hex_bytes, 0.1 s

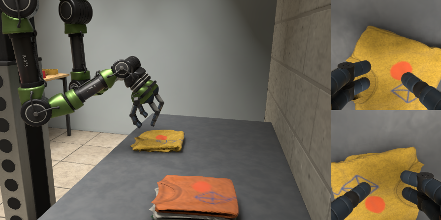R -76 349 1087, 11 99 1, -99 10 14, 37, tips 0 -27 145, 12 26 146, -12 27 147. L -61 348 1236, 11 99 -4, 99 -11 -9, 37, tips 0 28 145, 12 -26 146, -12 -27 146. Base. Camera 1268, 0 26 97, 100 -1 0

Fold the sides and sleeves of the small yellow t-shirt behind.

80D85A83F80E7E77E1B9A8007F280080081C80D8008118037F97988367E981A825B34800800800800800800800800800800800800
